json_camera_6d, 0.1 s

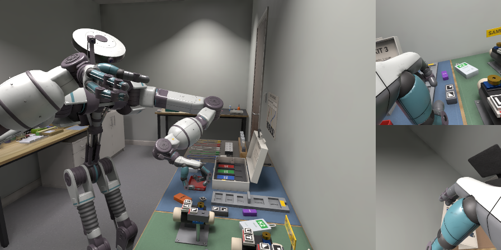R -136 -104 596, 97 21 -11, -18 34 -92, 119, tips 21 -14 152, 30 130 154, 6 130 155. L 53 287 1077, 30 94 -13, -95 30 -1, 21, tips 24 -29 133, 25 -87 135, 9 -54 93. Base. Camera 626, 0 -97 -22
{"right": {"position": [-0.136, -0.104, 0.596], "rotation": [0.157, -0.916, -0.368, -0.178, 0.341, -0.923], "gripper": 0.119, "thumb": [0.021, -0.014, 0.152], "index": [0.030, 0.130, 0.154], "middle": [0.006, 0.130, 0.155]}, "left": {"position": [0.053, 0.287, 1.077], "rotation": [-0.035, -0.126, -0.991, -0.953, 0.304, -0.005], "gripper": 0.021, "thumb": [0.024, -0.029, 0.133], "index": [0.025, -0.087, 0.135], "middle": [0.009, -0.054, 0.093]}, "base": [0.000, 0.000, 0.000]}

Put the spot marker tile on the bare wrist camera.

{"right": {"position": [-0.136, -0.104, 0.596], "rotation": [0.156, -0.916, -0.368, -0.179, 0.340, -0.923], "gripper": 0.119, "thumb": [0.021, -0.014, 0.152], "index": [0.030, 0.130, 0.154], "middle": [0.006, 0.130, 0.155]}, "left": {"position": [0.056, 0.294, 1.105], "rotation": [0.145, -0.121, -0.982, -0.947, 0.272, -0.173], "gripper": 0.021, "thumb": [0.024, -0.029, 0.133], "index": [0.025, -0.087, 0.135], "middle": [0.009, -0.054, 0.093]}, "base": [0.000, 0.000, 0.000]}
